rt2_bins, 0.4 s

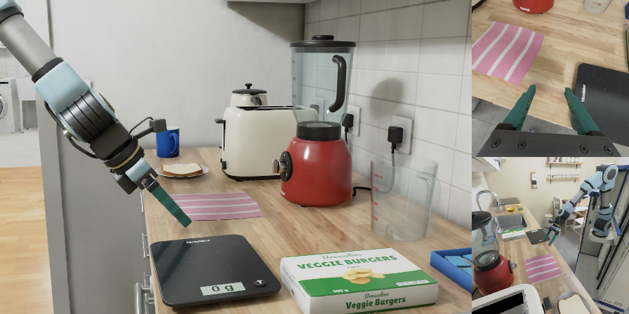R 525 -513 45, 52 -33 -78, -54 -84 -1, 60. Camera -129 -1054 338, 83 52 -21, 54 -84 1

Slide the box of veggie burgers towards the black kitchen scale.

0 129 123 123 128 128 128 64
